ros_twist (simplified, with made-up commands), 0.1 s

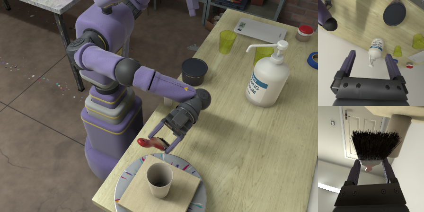R 463 -372 183, -25 -96 -9, 93 -22 -29, 48. L 388 22 338, 38 -17 -91, -18 95 -26, 68. Camera 626 -724 801, -27 57 -77, 90 43 0

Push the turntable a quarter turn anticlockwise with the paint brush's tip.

right_twist: {linear: {x: 0.003, y: -0.003, z: -0.072}, angular: {x: 0.00, y: 0.00, z: 0.00}}
right_gripper: {position: 0.039}
left_twist: {linear: {x: 0.000, y: 0.000, z: 0.000}, angular: {x: 0.00, y: 0.00, z: 0.00}}
left_gripper: {position: 0.068}
